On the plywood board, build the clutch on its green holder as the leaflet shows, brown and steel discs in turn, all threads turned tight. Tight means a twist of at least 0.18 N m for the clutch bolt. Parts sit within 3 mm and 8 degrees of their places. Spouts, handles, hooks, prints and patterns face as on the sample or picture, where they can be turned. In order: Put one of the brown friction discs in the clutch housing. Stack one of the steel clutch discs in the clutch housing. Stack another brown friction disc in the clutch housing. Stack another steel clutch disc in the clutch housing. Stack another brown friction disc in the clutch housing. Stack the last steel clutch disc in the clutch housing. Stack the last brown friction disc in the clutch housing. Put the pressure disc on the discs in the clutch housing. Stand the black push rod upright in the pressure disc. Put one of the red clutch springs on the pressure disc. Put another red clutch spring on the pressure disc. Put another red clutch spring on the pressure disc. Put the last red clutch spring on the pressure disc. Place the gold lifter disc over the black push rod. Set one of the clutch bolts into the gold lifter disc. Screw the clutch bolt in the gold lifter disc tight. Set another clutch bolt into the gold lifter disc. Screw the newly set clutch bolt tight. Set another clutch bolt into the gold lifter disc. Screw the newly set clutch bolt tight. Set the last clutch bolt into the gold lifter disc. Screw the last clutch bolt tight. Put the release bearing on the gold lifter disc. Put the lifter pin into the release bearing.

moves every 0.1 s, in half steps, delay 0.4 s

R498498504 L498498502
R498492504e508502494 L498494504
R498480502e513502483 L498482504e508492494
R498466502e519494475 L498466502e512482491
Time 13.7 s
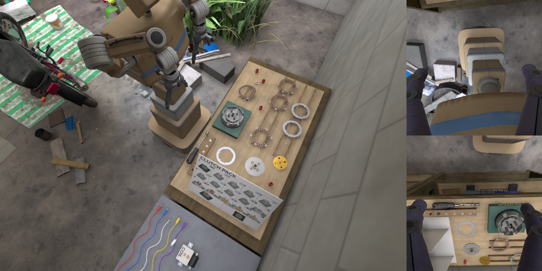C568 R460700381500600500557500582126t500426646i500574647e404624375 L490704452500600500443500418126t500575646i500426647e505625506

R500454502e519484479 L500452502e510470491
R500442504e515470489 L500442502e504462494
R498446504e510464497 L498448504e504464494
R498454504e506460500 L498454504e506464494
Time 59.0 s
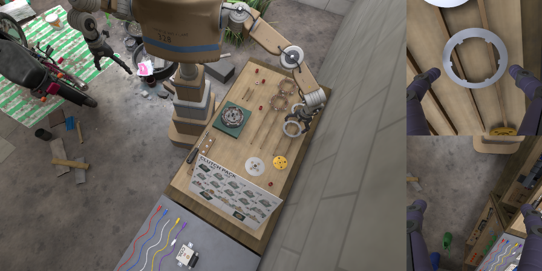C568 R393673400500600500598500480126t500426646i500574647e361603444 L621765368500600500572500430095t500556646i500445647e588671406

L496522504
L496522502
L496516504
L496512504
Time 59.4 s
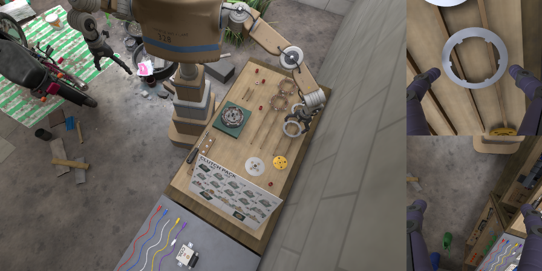C568 R393673399500600500598500480126t500426646i500574647e361603444 L621766368500600500572500430095t500556646i500445647e588671406

L498506504
hold
L496498504
hold
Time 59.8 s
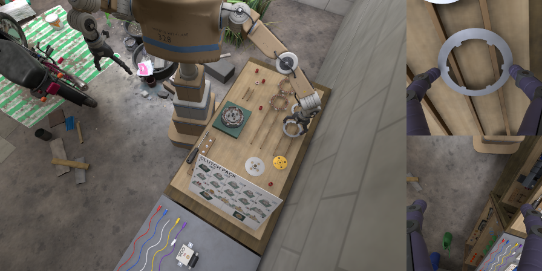C568 R393673399500600500598500480126t500426646i500574647e361603444 L621771368500600500572500430095t500556646i500445647e584676404

Lt500500501
Lt500494501i500505500
hold
Lt500495500
Li500505500
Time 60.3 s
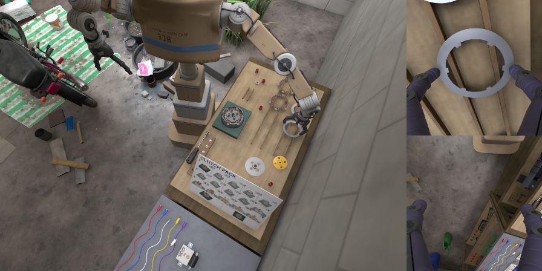C568 R393673400500600500598500480126t500426646i500574647e361603444 L621772368500600500572500430096t500556646i500444647e583677404

Li500506500
Lt500497500
Lt500501500i500503501
Lt500495501i500511501
Lt500488500i500519500
Lt500485500i500524499
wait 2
L498488504
L496474504
L486454507
L468438510
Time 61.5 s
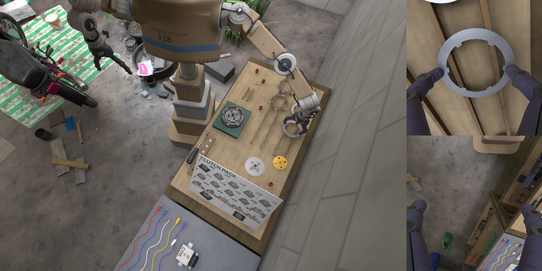C568 R393673400500600500598500480126t500426646i500574647e361603444 L621772368500600500572500430086t500552646i500450646e583677404

L439442517500504500500
L411454523500508500500
L397466524500510502500
L393470522500512502500
